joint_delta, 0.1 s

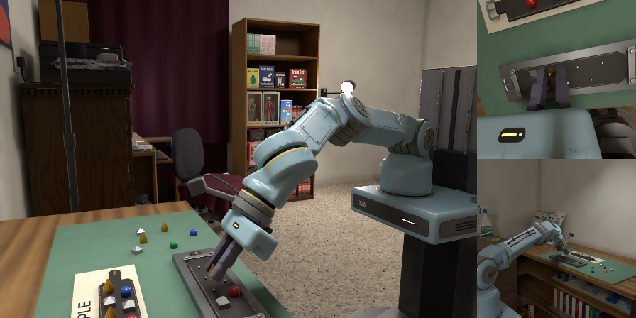R joints -18 76 40 35 -87 59 -140, 810 344 845, 61 1 -79, 0 -100 -1, 14. Torso joints 463. Base. Camera 965 822 1095, -37 -91 -17, -93 38 0

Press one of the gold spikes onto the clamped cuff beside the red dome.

R500499500501500500501486 B500500500
